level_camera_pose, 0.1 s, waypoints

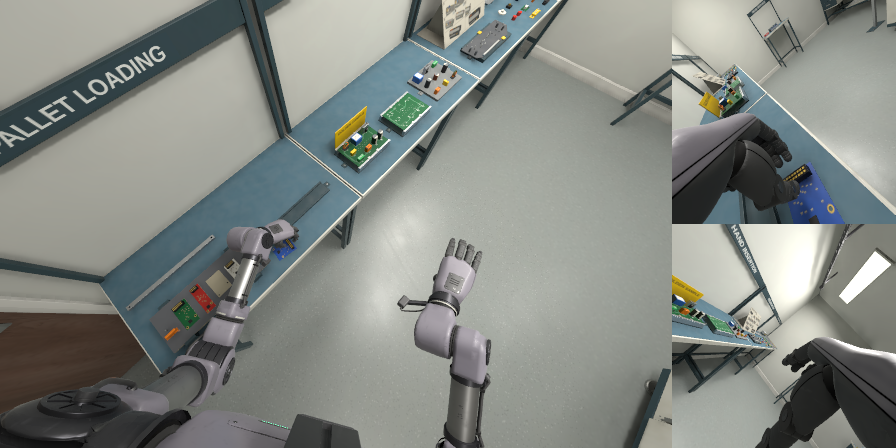R 302 647 140, 43 80 41, 28 -56 78, 96, tips 15 -12 123, 26 105 124, 5 106 125, -16 106 122, -40 102 103. L -179 872 267, 0 100 0, -79 0 -62, 26, tips 15 -26 125, 22 -67 126, 5 -68 125, -11 -40 66, -27 -37 59. Base. Camera 913, 0 93 36, 100 0 0
R576662285543580541528444578096t500500500i500500500m500500500r500500500l500500500 L455718317500600500421500438026t500500500i500500500m500500500r500500500l500500500 B500500500

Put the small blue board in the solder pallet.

L455720317500600500421500438027t500501500l500500499
